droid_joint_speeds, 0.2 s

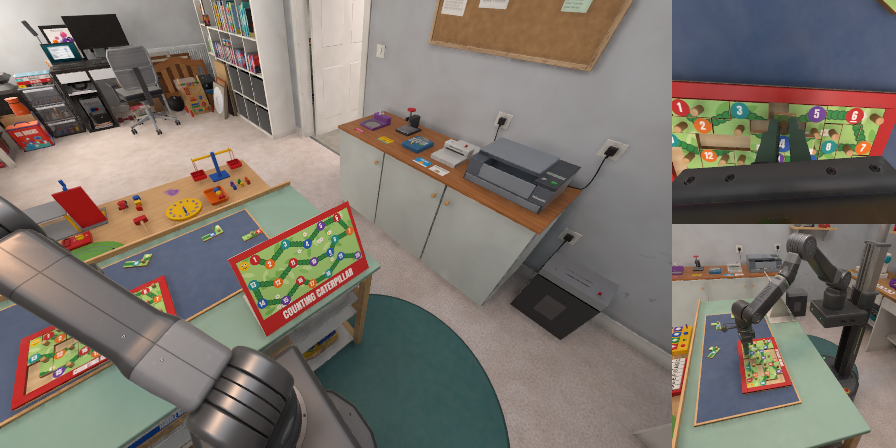R joints -30 67 55 0 58 23, 658 277 832, 0 0 -100, 12 -99 0, 11. Torso joints 492. Base. Head -38 44. Camera -108 -41 1544, 58 -45 -68, -61 -79 0

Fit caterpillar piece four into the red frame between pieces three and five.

[-0.03, 0.13, -0.13, 0.03, 0.03, -0.08, 1.00, 0.000, 0.000, 0.000, 0.00, 0.00, 0.00]
